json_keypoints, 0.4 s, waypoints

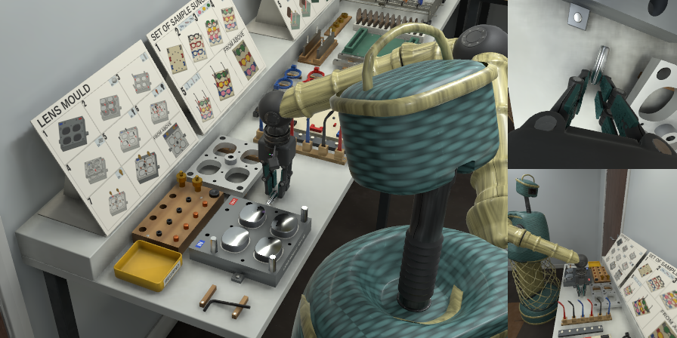R 830 -235 26, 3 -4 -100, 79 61 0, 22. Base. Camera -404 477 1115, 72 -37 -59, -47 -88 -1
{"arm": {"points": [826.9, -230.2, 145.5, 813.6, -247.9, 25.7, 846.7, -222.3, 25.6]}, "base": [0.0, 0.0, 0.000]}

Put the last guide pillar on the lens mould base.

{"arm": {"points": [829.6, -235.3, 141.2, 814.4, -248.9, 21.2, 847.0, -223.6, 21.3]}}
